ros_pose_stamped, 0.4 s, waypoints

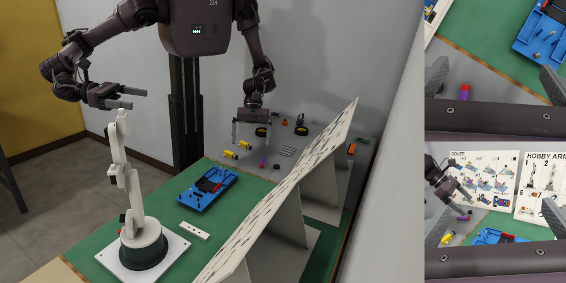R 389 -365 313, 57 81 -10, 82 -58 -1, 110. L 479 -2 123, 46 -35 -82, -60 -80 0, 110. Base. Camera 1144 -521 546, -78 43 -45, 48 88 0
right_pose: {position: {x: 0.3889, y: -0.3654, z: 0.3130}, orientation: {x: -0.660, y: -0.338, z: -0.594, w: 0.312}}
right_gripper: {position: 0.1100}
left_pose: {position: {x: 0.4787, y: -0.0016, z: 0.1231}, orientation: {x: 0.903, y: -0.304, z: 0.287, w: 0.096}}
left_gripper: {position: 0.1100}
base: {forward: 0.0000, left: 0.0000, turn_left: 0.000}

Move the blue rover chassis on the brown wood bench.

right_pose: {position: {x: 0.3884, y: -0.3654, z: 0.3130}, orientation: {x: -0.659, y: -0.339, z: -0.594, w: 0.312}}
left_pose: {position: {x: 0.4785, y: -0.0017, z: 0.1231}, orientation: {x: 0.903, y: -0.304, z: 0.287, w: 0.096}}
base: {forward: 0.0413, left: 0.0205, turn_left: -0.227}
